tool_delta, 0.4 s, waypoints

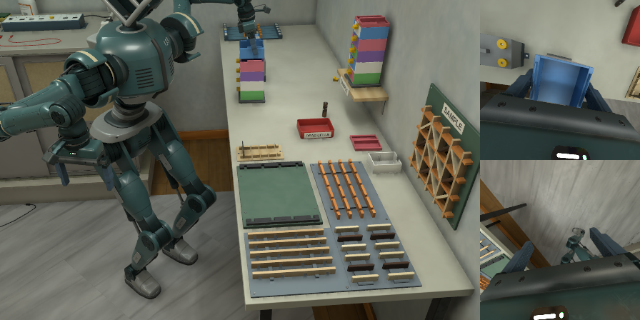R -394 714 893, 1 100 0, -98 1 18, 110. L 52 724 1794, 23 97 1, 2 0 -100, 91. Base. Camera 960, -1 59 81, 100 1 0

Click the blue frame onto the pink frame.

R500500500500500500500 L499500510500499500490 B500500500
